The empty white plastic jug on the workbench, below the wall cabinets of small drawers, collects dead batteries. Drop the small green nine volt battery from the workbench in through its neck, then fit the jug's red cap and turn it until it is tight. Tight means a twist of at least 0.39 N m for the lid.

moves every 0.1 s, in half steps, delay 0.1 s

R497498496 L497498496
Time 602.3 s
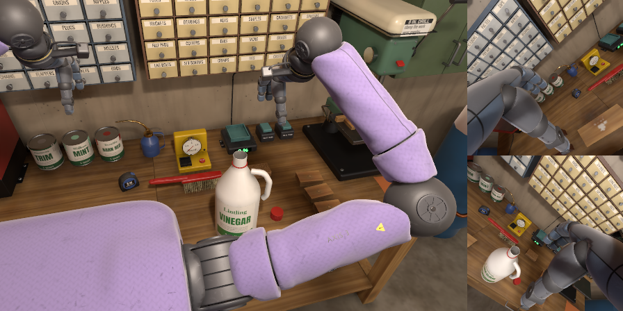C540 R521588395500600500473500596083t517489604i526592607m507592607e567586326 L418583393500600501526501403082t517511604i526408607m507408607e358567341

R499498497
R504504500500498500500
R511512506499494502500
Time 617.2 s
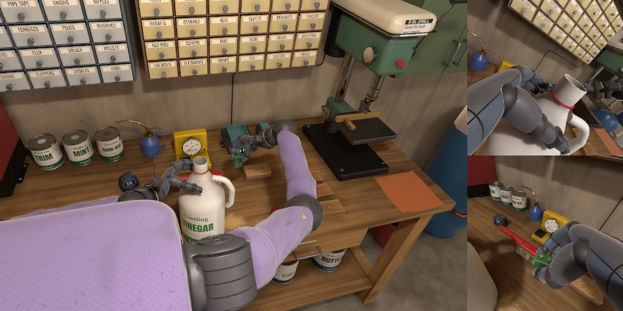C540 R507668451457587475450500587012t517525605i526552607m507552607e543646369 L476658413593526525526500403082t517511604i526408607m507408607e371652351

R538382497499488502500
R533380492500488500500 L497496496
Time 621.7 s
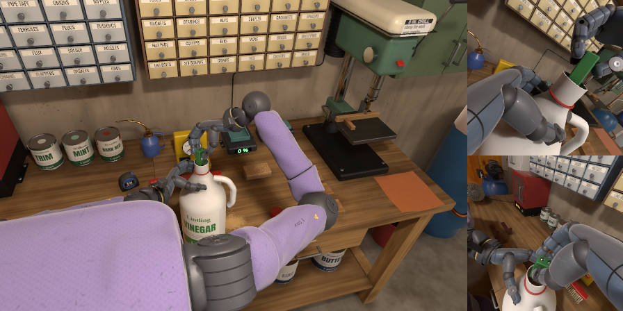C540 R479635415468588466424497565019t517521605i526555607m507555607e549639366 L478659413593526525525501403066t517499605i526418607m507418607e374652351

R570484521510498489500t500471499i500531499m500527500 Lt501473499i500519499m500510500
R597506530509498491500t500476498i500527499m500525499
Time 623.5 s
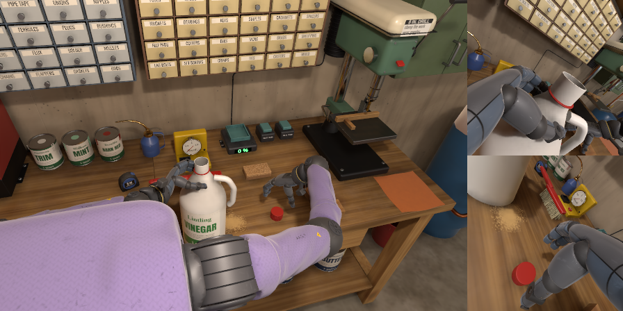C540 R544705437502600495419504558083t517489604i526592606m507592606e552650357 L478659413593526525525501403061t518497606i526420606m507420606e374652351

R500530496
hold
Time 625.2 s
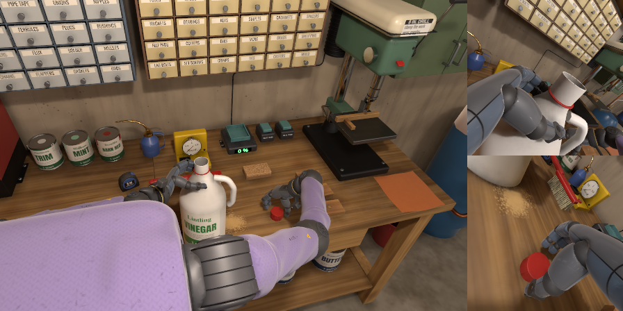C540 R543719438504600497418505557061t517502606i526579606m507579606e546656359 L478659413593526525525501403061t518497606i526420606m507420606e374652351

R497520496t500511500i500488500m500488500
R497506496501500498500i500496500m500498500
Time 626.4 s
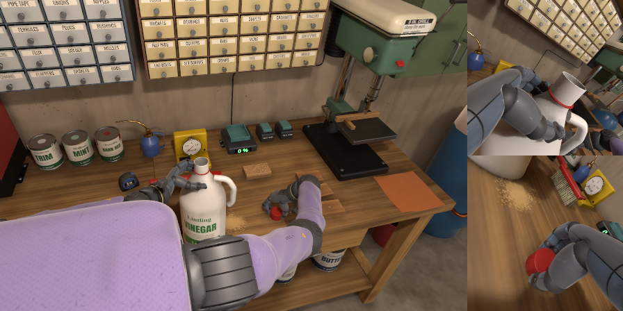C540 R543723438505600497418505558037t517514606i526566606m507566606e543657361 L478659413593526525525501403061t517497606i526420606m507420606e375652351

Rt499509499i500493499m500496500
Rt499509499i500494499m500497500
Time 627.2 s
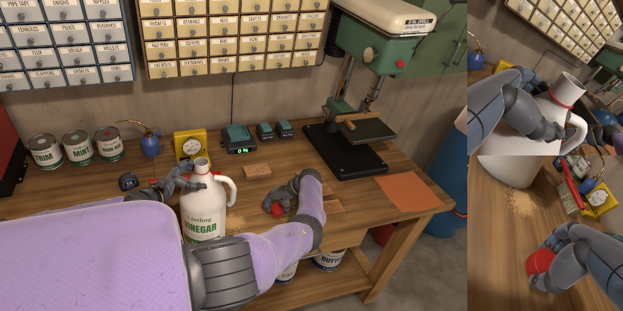C540 R543717438506600499410506543038t517513605i526566607m507566607e544654363 L478658413593526525526501403061t517497606i526420606m507420606e374652351

R467394485501448498500t500513498i500491498m500495499
R462388483501448498500t500514498
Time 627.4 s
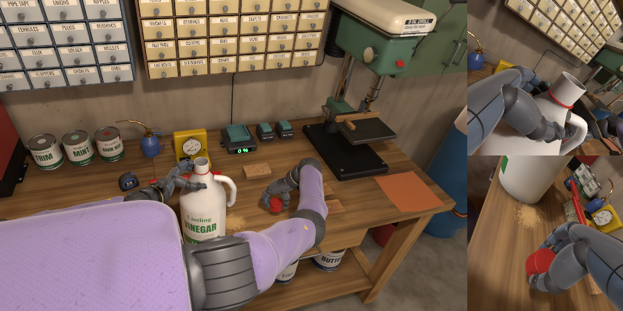C540 R540708437507600501403507524038t517513605i526566606m507566606e545650364 L478658413593526525526501403061t517497606i526420606m507420606e374652351

R458388481501448498500i500490498
R457392482501448498500
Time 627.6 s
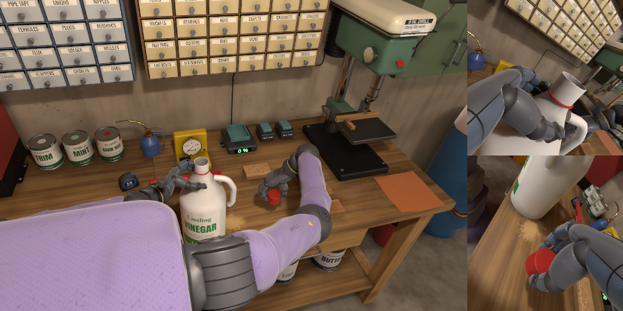C540 R537696435508600503400508504038t517513605i526566606m507566607e548647364 L478658413593526525526501403061t517497606i526420606m507420606e374652351

R461398484501448498500
R461400484501446498500e486462531
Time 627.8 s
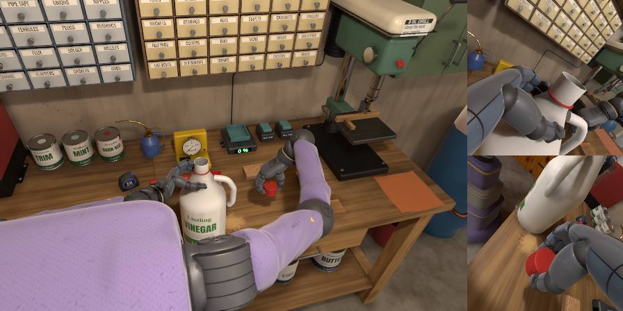C540 R532685433508600505402509485038t517513605i526566607m507566607e548643366 L478658413593526525526501403061t517497606i526420606m507420606e374652351

R462400483499446497500e488448532
R465406484499450497500e490444528
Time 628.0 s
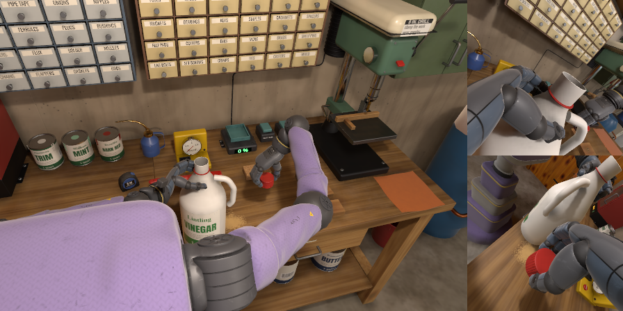C540 R528674432508599507407510465038t517513605i526566607m507566607e547640369 L478658413593526525526501403061t517497606i526420606m507420606e374652351

R469420486501456498500e490450524
R472430488500462500500e493444519
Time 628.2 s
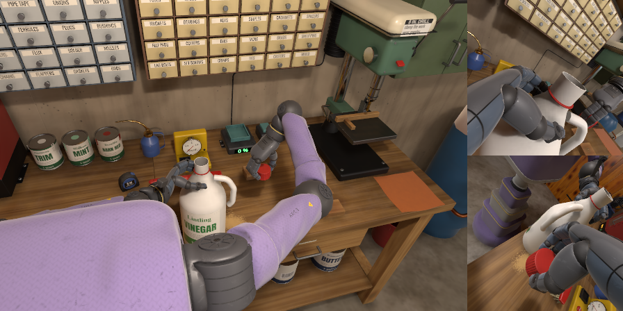C540 R525664430508599509416512448038t517513605i526566607m507566607e546633372 L478659413593526525525501403061t517497606i526420606m507420606e375652351

R472432488500464500500e494434515
R473434486501462498500e494426512
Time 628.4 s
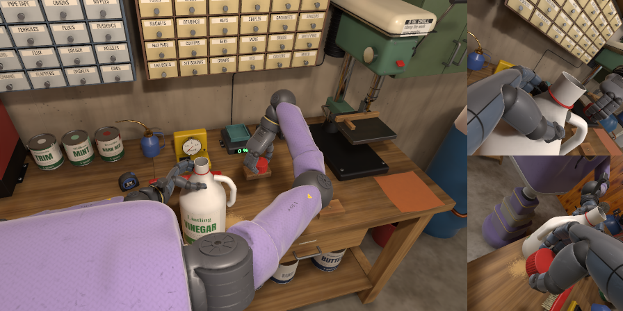C540 R522657429507599510424512436038t517513605i526566607m507566607e546627373 L478658413593526525525501403061t517497606i526420607m507420607e375652351

R472436485501462498500t500513498i500491498e492420512
R464436483501460498500e486420511 Le502504501
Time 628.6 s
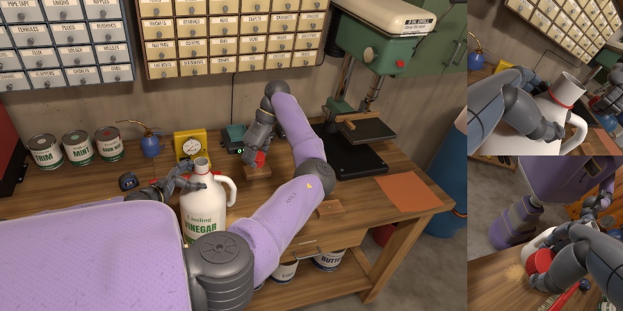C540 R519650428506599511435513425038t517513605i526566607m507566607e546619375 L478658413593526525526501403061t517497606i526420607m507420607e375652351

R456436480501454498500e478418509
R447438477502450496500e470418509
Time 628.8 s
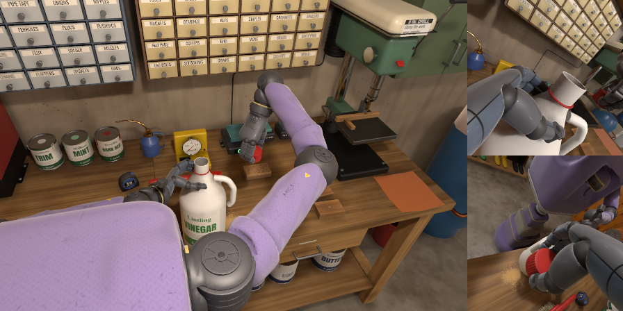C540 R515644426505599512446513417038t517513605i526566607m507566607e544611375 L478659413593526525526501403061t517497606i526420607m507420607e374653351

R440450473502448496500e467430508
R432460470502446496500e465448511
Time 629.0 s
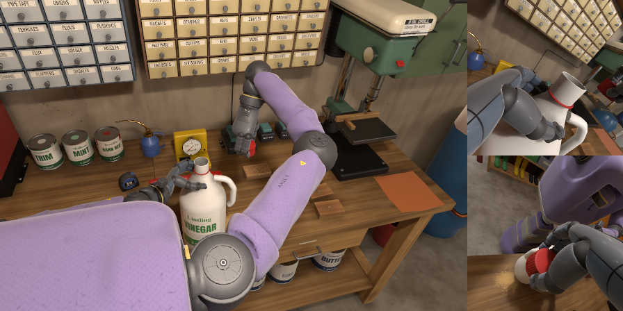C540 R510637424504599514463514408038t517513605i526566607m507566607e542602376 L478658413593526525526501403061t517497606i526420607m507420607e374652351

R425474466501446498500e460460516 Lt498473497m501511500
R417486464501444498500e456464516
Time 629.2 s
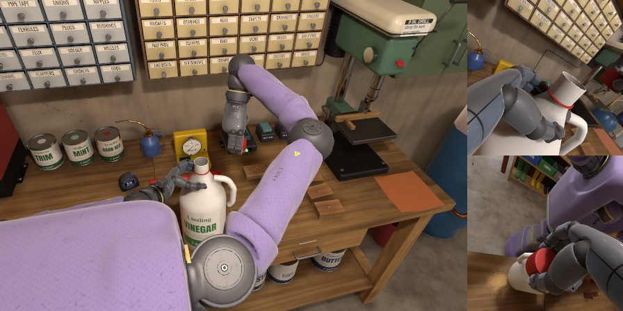C540 R503633421502599515483515403038t517512605i526566607m507566607e538596377 L478658413593526525525501403061t517497606i526420607m507420607e375652351

R412498461501444498500t500515498i500490498e451468517
R416504463502450496500e451478517
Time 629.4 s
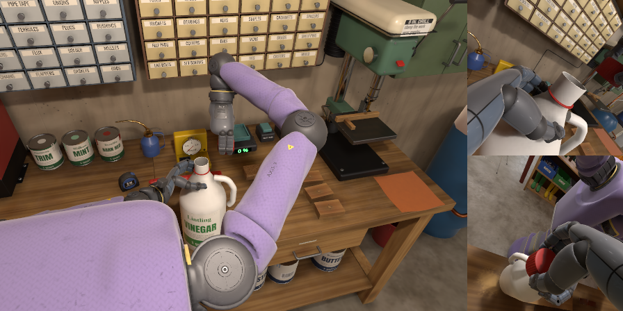C540 R494632418500599516504516401038t517512605i526566607m507566607e534592378 L478658413593526525525501403061t517497606i526420607m507420607e375652351

R432506470501462498500e458488516
R456504480500476500500
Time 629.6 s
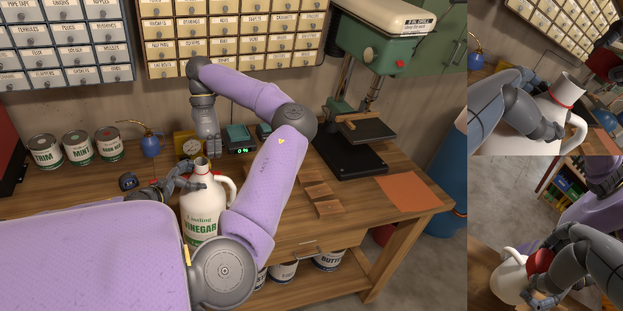C540 R485633414498599516523516404038t517512605i526566607m507566607e529589380 L478658413593525525525501403061t517497606i526420607m507420607e375652351

R479500489500488500500
hold
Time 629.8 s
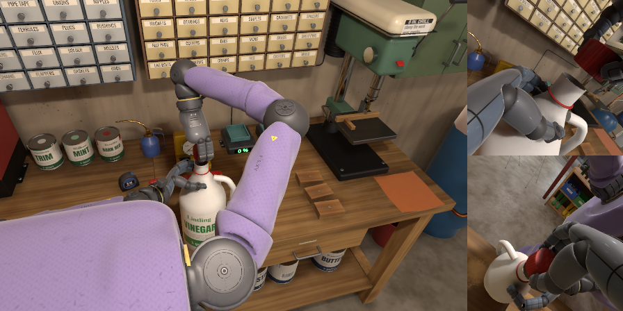C540 R480633412497599516533516407038t517512605i526566607m507566607e526588381 L478658413593526525525501403061t517497606i526420607m507420607e375652351

R499498497t500514498
hold
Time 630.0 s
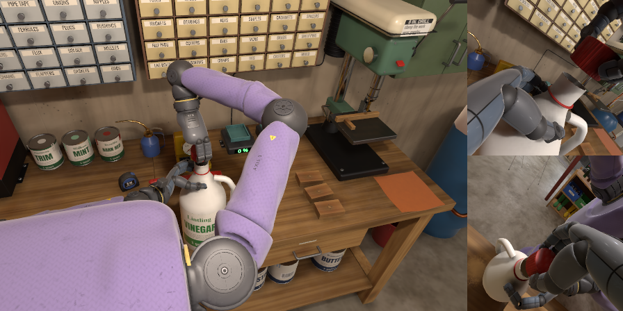C540 R479633412497599516534516407038t517512605i526566607m507566607e525588381 L478658413593526525525501403061t517497606i526420607m507420607e375652351

hold
R502510496501500503500
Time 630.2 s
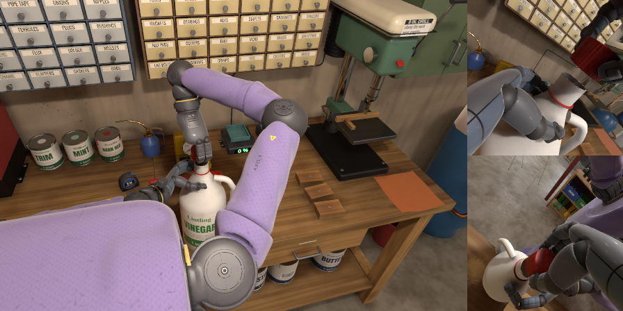C540 R479633412497599516534516407038t517512605i526566607m507566607e526588381 L478658413593526525525501403061t517497606i526420607m507420607e375652351

R506522497502500505500
R505520498
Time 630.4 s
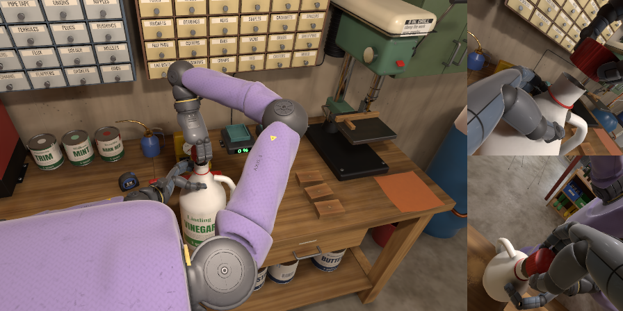C540 R479634412496599516534516407038t517512605i526566607m507566607e526589381 L478658413593526525525501403061t517497606i526420607m507420607e375652351

R501510498
R497504496
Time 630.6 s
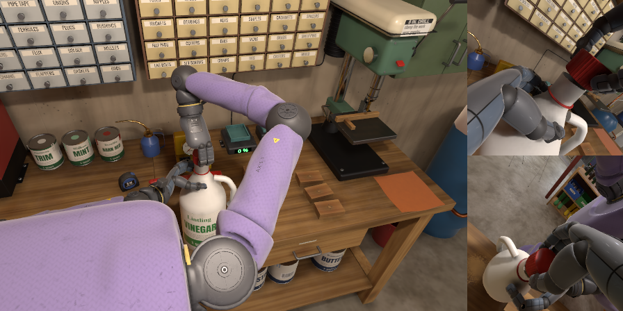C540 R480637412494599516534517408038t517512605i526566607m507566607e528591381 L478658413593526525525501403061t517497606i526420607m507420607e375652351

R497504496
R497502501498500499500
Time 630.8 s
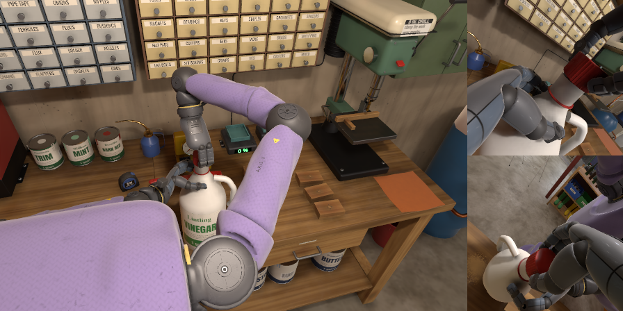C540 R480638412494598516534517408038t517512605i526566607m507566607e528591381 L478658413593526525525501403061t517497606i526420607m507420607e375652351

R498500504496500498500
R498500504492500498500
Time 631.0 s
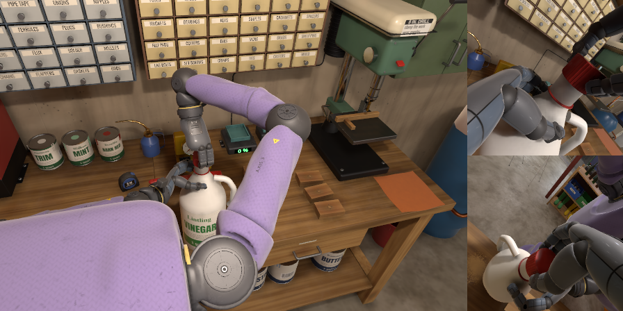C540 R480639412494599516534517407038t517512605i526566607m507566607e527591382 L478658413593526525525501403061t517497606i526420607m507420607e375652351

R497502501488500498500
R498504499488500498500
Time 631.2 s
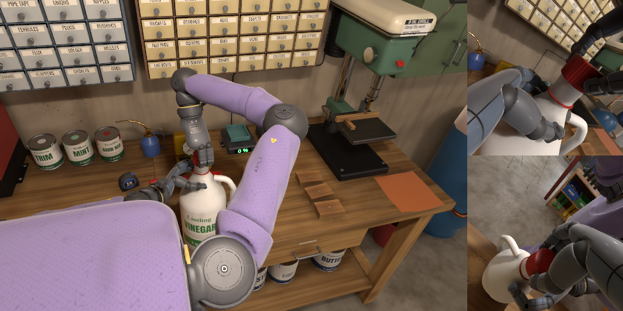C540 R480639413495599513534514407038t517512605i526566607m507566607e526592382 L478658413593526525525501403061t517497606i526420607m507420607e375652351

R499506497488500498500
R499504497
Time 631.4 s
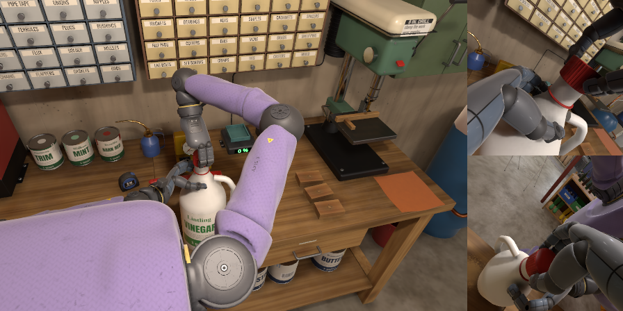C540 R480640413496600508534509406038t517512605i526566607m507566607e524593383 L478658413593526525525501403061t517497606i526420607m507420607e375652351

hold
hold
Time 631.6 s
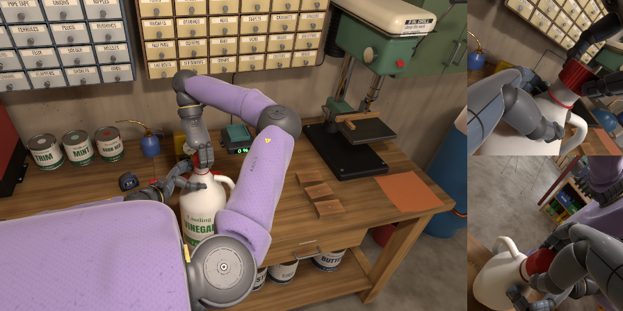C540 R480640413496600504534505406038t517512605i526566607m507566607e524593384 L478658413593526525525501403061t517497606i526420607m507420607e375652351

hold
R497506496t501522496i500485496m500492498
R497516496t502532492i500478493m500488497
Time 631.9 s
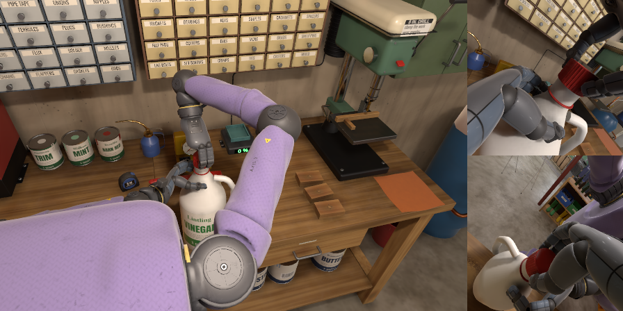C540 R480641413496600505534506406038t517512605i526566607m507566607e524594384 L478658413593526525526501403061t517497606i526420607m507420607e375652351

R499518497t502533491i500478492
R500514496500506500500i500477492m500486497e499504502
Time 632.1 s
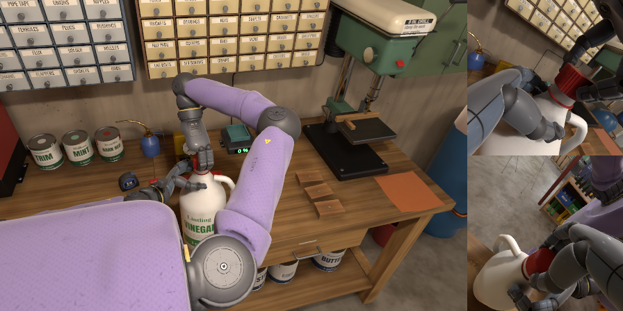C540 R480643413496600505534506406037t517513606i526566607m507566607e524594384 L478658413593526525525501403061t517497606i526420607m507420607e375652351

R498506495500538500500t502532490e508500497
R498500495500572500500i500477492
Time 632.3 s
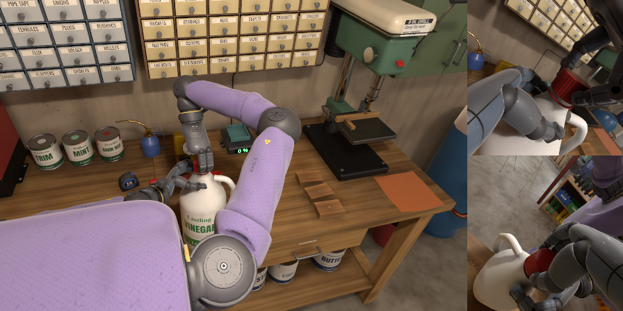C540 R480644413496600505529506405036t517514606i526565606m507566607e524595384 L478658413593526525525501403061t517497606i526420607m507420607e375652351

R497500496500588500500
R497500496500592500500e541504481
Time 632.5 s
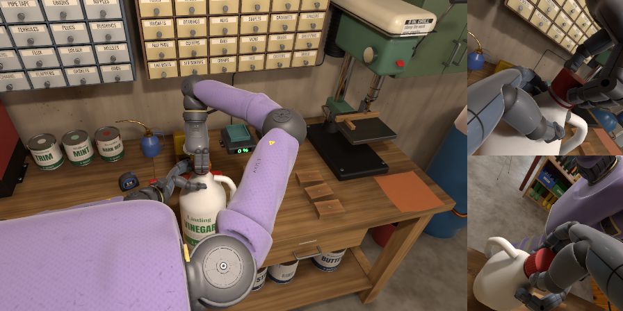C540 R480644413498600505499505400036t517514606i526565607m507566607e527595383 L478658413593526525525501403061t517497606i526420607m507420607e375652351

R496500495500592500500
R496500495500590500500e549500471
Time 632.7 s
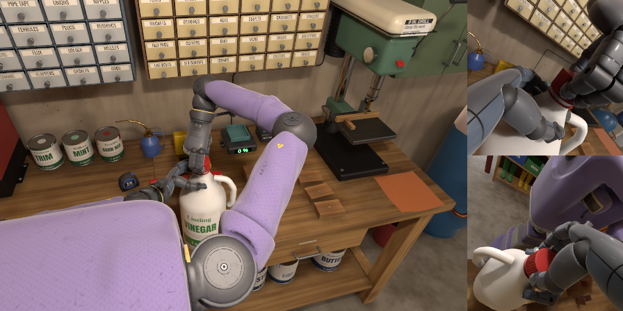C540 R480644413500600506466505406036t517514606i526566607m507566607e531596381 L478658413593526525525501403061t517497606i526420607m507420607e375652351

R496500498500592500500
R496500498500592500500
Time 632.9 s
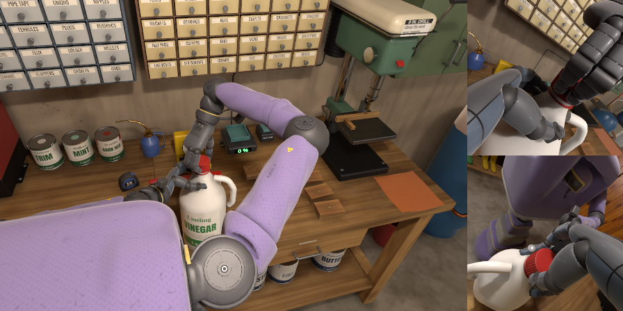C540 R479644412502600505437505423036t518514606i526565607m507566607e537596378 L478658413593526525525501403061t517497606i526420607m507420607e375652351

R496500500502590501500e553500458
R496500500503590499500
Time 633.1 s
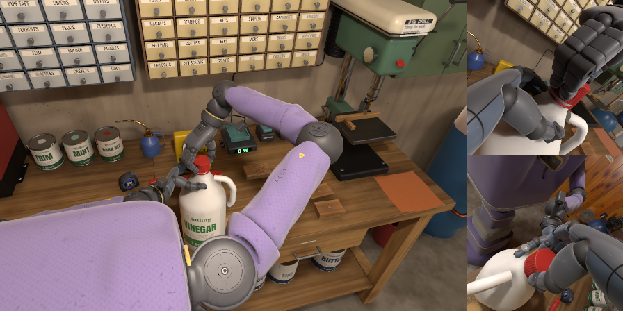C540 R479645412503600504414505449036t518513606i526565607m507566607e543596374 L478658413593526525525501403061t517497606i526420607m507420607e375652351

R496500500501590498500
R496500500500590500500e536496460
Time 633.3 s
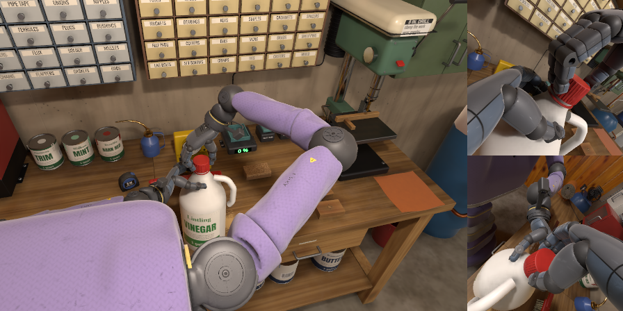C540 R479645413505600503402506480037t518513606i526566607m507566607e548596369 L478658413593526525525501403061t517497606i526420607m507420607e375652351

R497498501502584501500
R497498501502578501500
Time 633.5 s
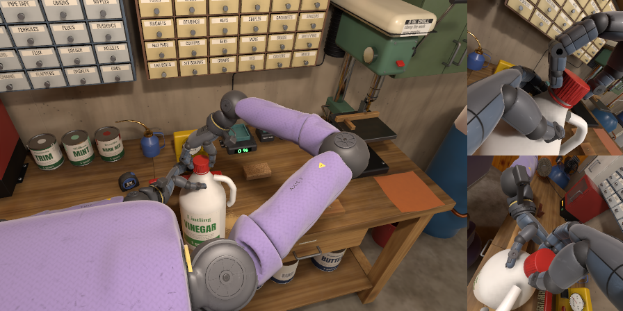C540 R479645413506600501401505512037t518513606i526565607m507566607e552595364 L478658413593526525525501403061t517497606i526420607m507420607e375652351

R497498501500574500500
R497498501500570500500
